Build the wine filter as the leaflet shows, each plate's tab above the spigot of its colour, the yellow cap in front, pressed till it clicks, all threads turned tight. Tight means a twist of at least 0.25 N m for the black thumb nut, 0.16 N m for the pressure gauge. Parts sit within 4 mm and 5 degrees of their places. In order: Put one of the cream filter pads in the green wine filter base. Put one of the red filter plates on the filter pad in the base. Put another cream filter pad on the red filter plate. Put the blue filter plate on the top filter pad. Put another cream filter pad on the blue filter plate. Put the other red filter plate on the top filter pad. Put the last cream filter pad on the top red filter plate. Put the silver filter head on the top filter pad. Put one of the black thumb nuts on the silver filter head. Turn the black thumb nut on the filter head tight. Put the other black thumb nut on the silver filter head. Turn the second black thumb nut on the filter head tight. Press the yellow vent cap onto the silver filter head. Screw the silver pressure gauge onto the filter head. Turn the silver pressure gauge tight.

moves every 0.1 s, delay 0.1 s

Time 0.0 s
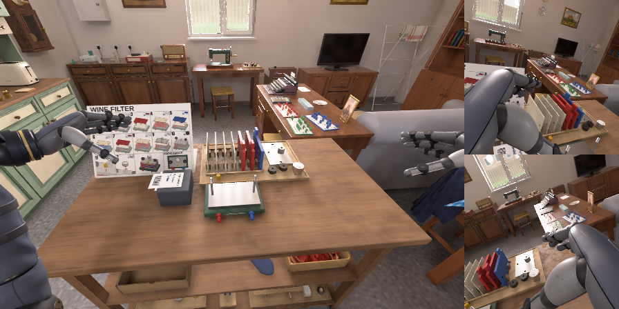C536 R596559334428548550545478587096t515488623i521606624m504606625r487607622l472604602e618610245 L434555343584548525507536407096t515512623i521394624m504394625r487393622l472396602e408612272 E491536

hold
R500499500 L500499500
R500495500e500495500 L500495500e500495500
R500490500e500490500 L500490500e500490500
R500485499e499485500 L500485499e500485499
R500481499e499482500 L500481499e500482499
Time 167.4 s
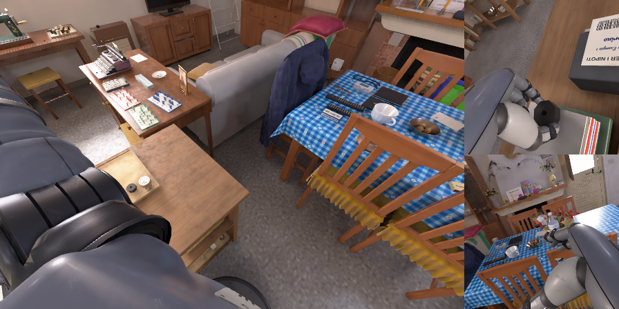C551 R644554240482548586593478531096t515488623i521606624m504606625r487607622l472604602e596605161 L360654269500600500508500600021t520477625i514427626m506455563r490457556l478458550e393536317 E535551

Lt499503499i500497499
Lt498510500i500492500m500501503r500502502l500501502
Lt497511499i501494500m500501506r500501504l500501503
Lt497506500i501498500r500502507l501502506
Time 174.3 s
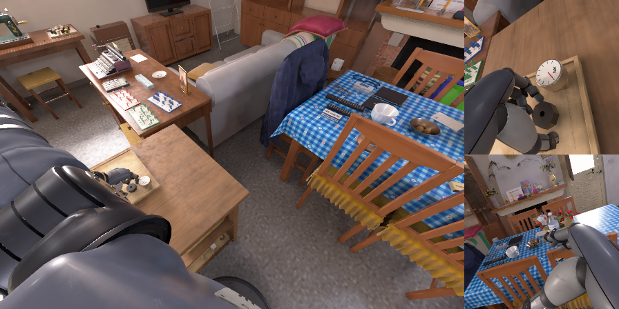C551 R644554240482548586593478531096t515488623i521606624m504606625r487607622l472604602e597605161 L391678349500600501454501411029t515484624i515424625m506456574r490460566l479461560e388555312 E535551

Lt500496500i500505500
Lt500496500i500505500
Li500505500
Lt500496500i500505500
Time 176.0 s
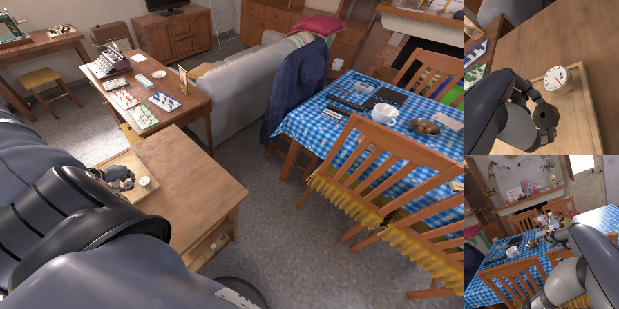C551 R644554240483548586593478531096t515488623i521606624m504606625r487607622l472604602e597605161 L391668346498600503455502411019t515478624i516431625m507456564r490459557l479460552e388544310 E535551

L496467464508499508500t502482496m500499498r500499499l500499499
L495473457508499509500
L495477455507499508500
L495479454503499506500r500498499
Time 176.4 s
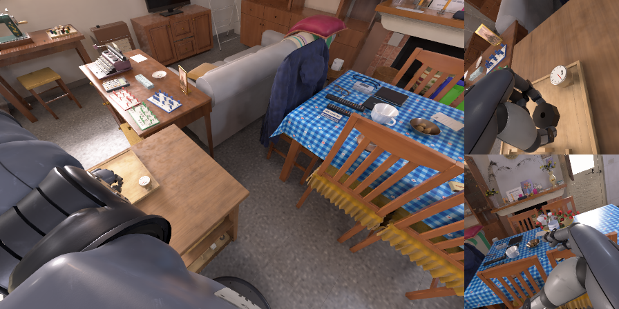C551 R644554240482548586593478531096t515488623i521606624m504606625r487607622l472604602e597605161 L388656330485598514456506410019t515478624i516431626m507455562r490459557l478459551e388532308 E535551

L496481454500499503500
L497482454497499499500
L498483453494499496500
L497485455492499492500
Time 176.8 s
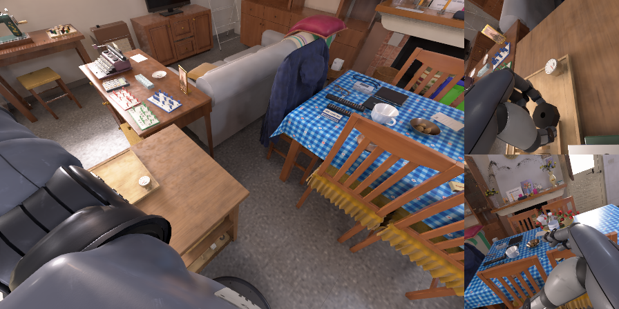C551 R644554240482548586593478531096t515488623i521606624m504606625r487607622l472604602e597605161 L387648310485598511457503410019t515478624i516431626m507455562r490457556l478459551e389527308 E535551

L498490458491499489500
L499497467492499489500
L499505478495499492500
L500507489498500496500
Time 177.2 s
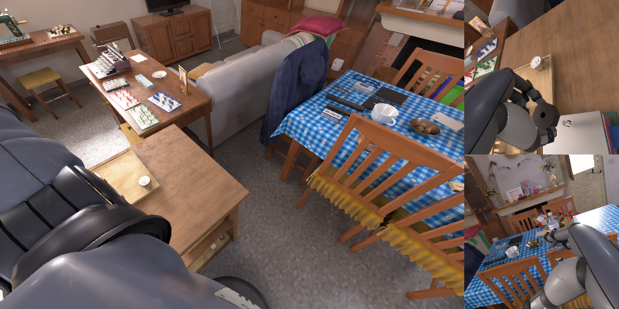C551 R644554240482548586593478531096t515488623i521606624m504606625r487607622l472604602e597605161 L387646296499600501459500409019t515478624i516431626m507455562r490457556l478459551e389530309 E535551

L500504496499500498500
hold
hold
L501500500
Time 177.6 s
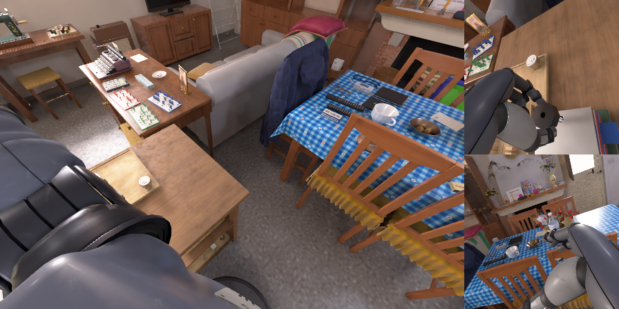C551 R644554240482548586593478531096t515488623i521606624m504606625r487607622l472604602e597605161 L387647295500600500459500409019t515478624i516431626m507455562r490457556l478459551e389532309 E535551

L502503500499500500500
L503506500
L502505500499500500500t503482495
hold
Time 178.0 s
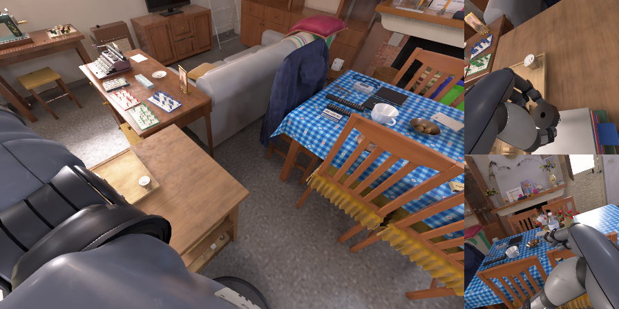C551 R644554240482548586593478531096t515488623i521606624m504606625r487607622l472604602e597605161 L388649295501600499459499409019t515477624i516431626m507455562r490457556l478459551e389533309 E535551

hold
hold
L500503500
L499506500
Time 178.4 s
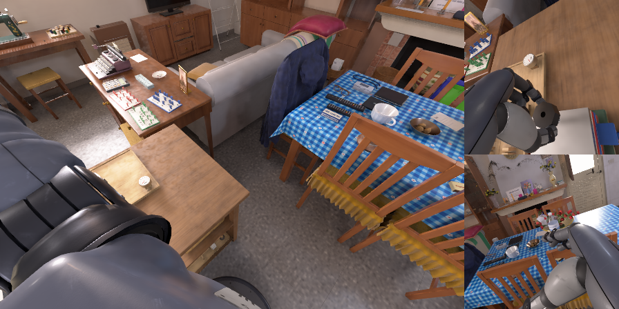C551 R644554240482548586593478531096t515488623i521606624m504606625r487607622l472604602e597605161 L388649295500600499459499409019t516477624i516431626m507455562r490457556l478459551e388533309 E535551

L499509500
L500511500
L500511500500503501500
L498511501499506500500t500483496
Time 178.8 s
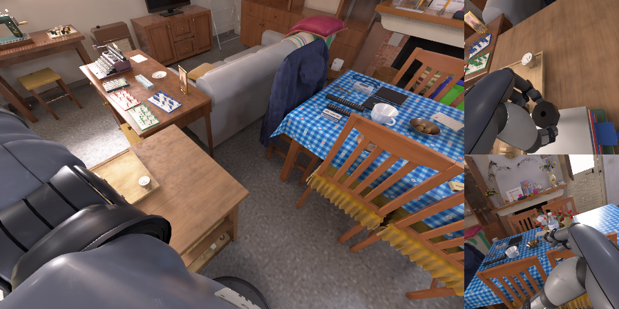C551 R644555240482548586593478531096t515488623i521606624m504606625r487607622l472604602e596605162 L388652295500600499458499409019t517477624i516431625m507455562r490457556l478459551e387536310 E535551

L497507501499511500500
L499502499500516500500
L500500499500518500500
L500499499500519500500
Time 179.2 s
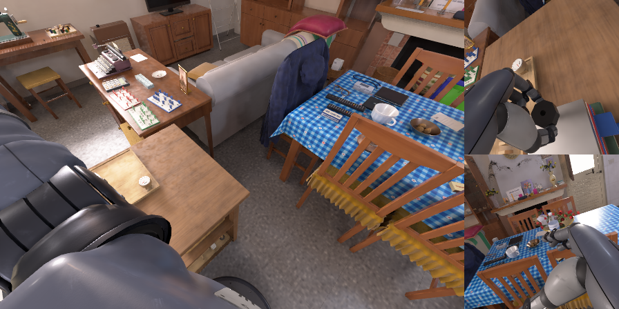C551 R644554240482548586593478531096t515488623i521606624m504606625r487607622l472604602e597605161 L388654295500600499440499420019t516477624i516431626m507455562r490457556l478459551e388537310 E535551

L500499499500519500500
L500500499500518500500
L500500499500514500500
L500500499500510500500
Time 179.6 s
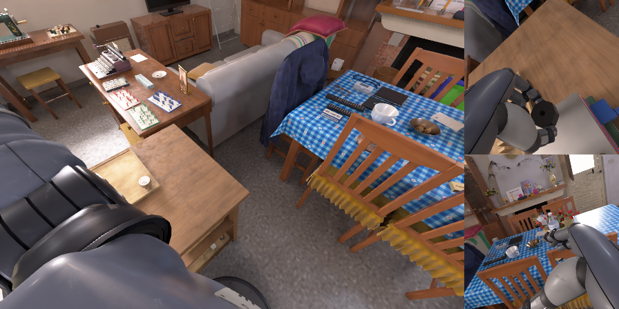C551 R644554240482548586593478531096t515488623i521606624m504606625r487607622l472604602e597605161 L388654294500600499422499438019t516477624i515431626m507455562r490457556l478459551e388536310 E535551

hold
hold
hold
L499500500498500499500
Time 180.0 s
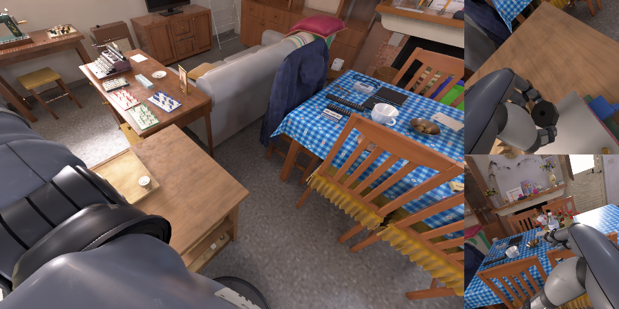C551 R644554240482548586593478531096t515488623i521606624m504606625r487607622l472604602e597605161 L388654294500600499419499441019t516477624i515431626m507455562r490457556l478459551e388536310 E535551

L499500500497500499500
L499500500496500498500
L499500501496500498500
L499500501496500498500
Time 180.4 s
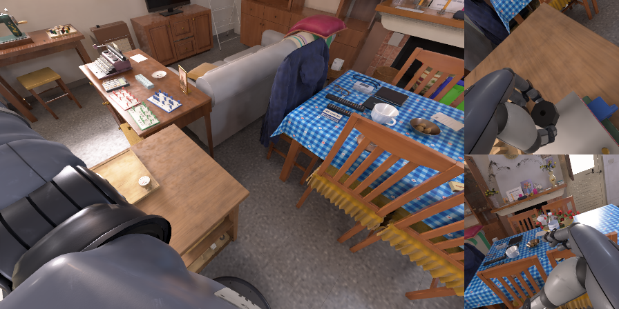C551 R644554240482548586593478531096t515488623i521606624m504606625r487607622l472604602e596605161 L388654295502600494419498441019t516477624i516431626m507455562r490457556l478459551e388536310 E535551

L499500500496500498500
L499500501496500498500
L499501501496500498500
L499502500497500498500
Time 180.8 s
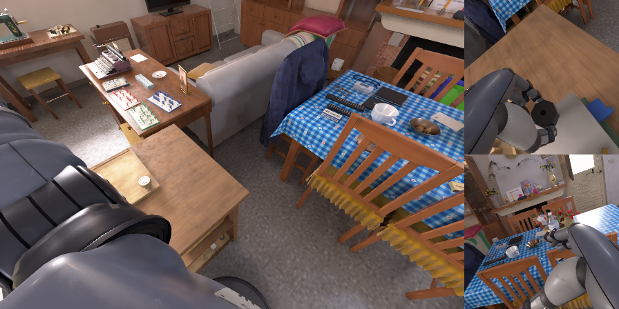C551 R644554240482548586593478531096t515488623i521606624m504606625r487607622l472604602e597605161 L388654295506599488419497442019t516477624i516431626m507455562r490457556l478459551e389536311 E535551

L499504500498500498500
L499504500499503499500
L500502500500506500500
L500502499500511501500
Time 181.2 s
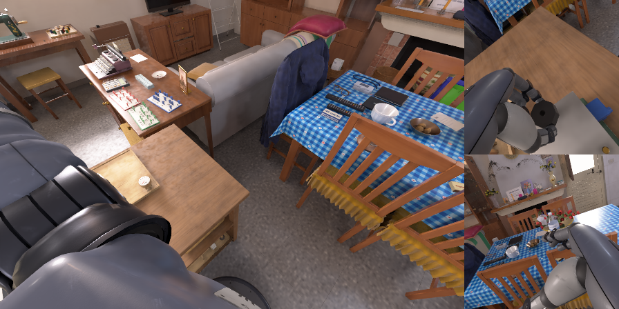C551 R644554240482548586593478531096t515488623i521606624m504606625r487607622l472604602e597605161 L387655295507599486417498445019t516477624i515431626m507455562r490457556l478459551e388537311 E535551

L500502499500516501500
L500502499500519500500
L500502499499519500500
L500502499499519500500
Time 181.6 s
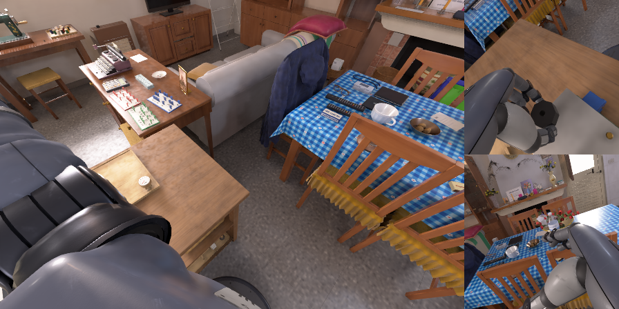C551 R644554240482548586593478531096t515488623i521606624m504606625r487607622l472604602e596605161 L388655295503599485406498467019t516477624i515431626m507455562r490457556l478459551e389536311 E535551

L500501499500519501500
L500501499500515501500
L500502499500510500500t500484497i502518495
L500502499500506500500
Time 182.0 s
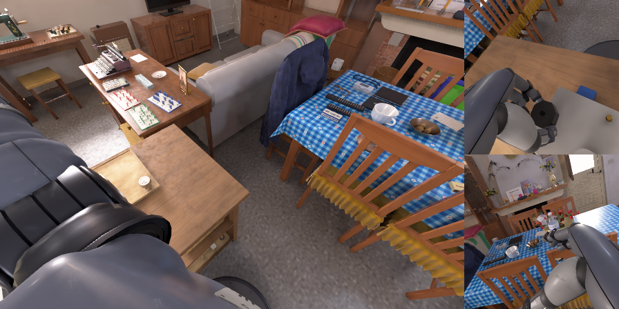C551 R644554240482548586593478531096t515488623i521606624m504606625r487607622l472604602e596605161 L388655295500599484401498488019t516477624i515431626m507455562r490457556l478459551e390535312 E535551

hold
hold
L499500500
hold
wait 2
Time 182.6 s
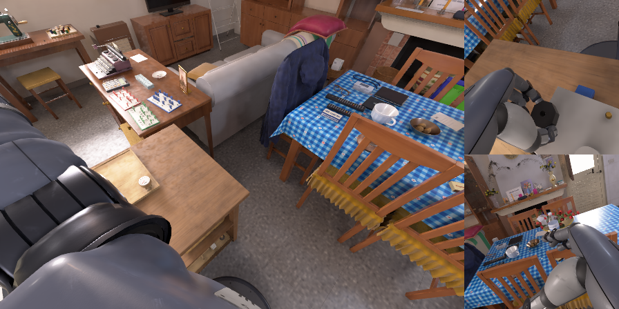C551 R644554240482548586593478531096t515488623i521606624m504606625r487607622l472604602e596605161 L388654295499599484401497490019t516478624i515431625m507455562r490457556l478459551e390534312 E535551

L500500500
Lt499483496
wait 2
Li503517495
Lt500492498i502508498
Lt501500500i499500500
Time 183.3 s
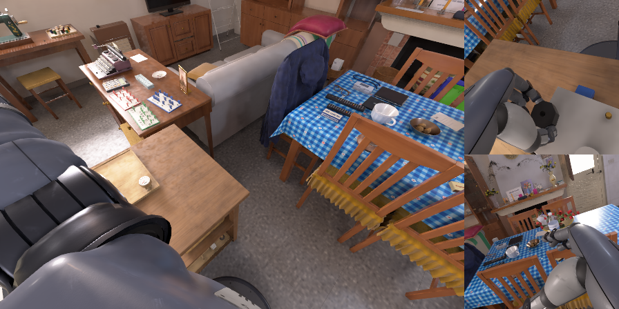C551 R644554240482548586593478531096t515488623i521606624m504606625r487607622l472604602e597605161 L388654295499599484401497490019t516477624i515431625m507455562r490457556l478459551e390534312 E535551

Lt500502500i499498500
Lt500503500i500497500
Lt500504500i500497500
Lt500508500i501491500m500501503r500502502l500501501
Lt499508500i500490500m500501506r500501504l501503503
